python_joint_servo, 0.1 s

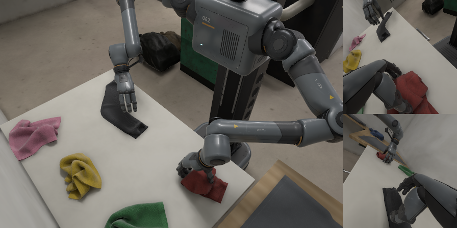R joints 50 99 -82 138 81 -8 -10, 439 -182 202, 12 21 -97, 52 82 25, 57, tips 17 10 124, 27 83 125, 6 84 125, -16 84 121. L joints 25 67 -40 120 79 -69 -35, 465 221 153, -3 26 -97, -14 96 26, 81, tips 16 3 124, 28 -95 125, 6 -96 125, -17 -96 121. Torso joints 639. Base. Camera 840 459 953, -47 -48 -74, -71 71 0
right.servo_j([0.878, 1.725, -1.435, 2.412, 1.421, -0.140, -0.171])
right.gripper.move(0.057)
right.move_thumb(0.017, 0.010, 0.124)
right.move_index(0.027, 0.083, 0.125)
right.move_middle(0.006, 0.084, 0.125)
right.move_ring(-0.016, 0.084, 0.121)
left.servo_j([0.445, 1.178, -0.699, 2.086, 1.375, -1.205, -0.615])
left.gripper.move(0.081)
left.move_thumb(0.016, 0.003, 0.124)
left.move_index(0.028, -0.095, 0.125)
left.move_middle(0.006, -0.096, 0.125)
left.move_ring(-0.017, -0.096, 0.121)
torso.move(0.639)
base.move(0.000, 0.000, 0.000)

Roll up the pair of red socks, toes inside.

right.move_ring(-0.016, 0.085, 0.121)
left.servo_j([0.458, 1.173, -0.714, 2.089, 1.350, -1.222, -0.596])
left.gripper.move(0.077)
left.move_thumb(0.017, -0.002, 0.125)
left.move_index(0.028, -0.092, 0.126)
left.move_middle(0.006, -0.094, 0.125)
left.move_ring(-0.016, -0.090, 0.121)
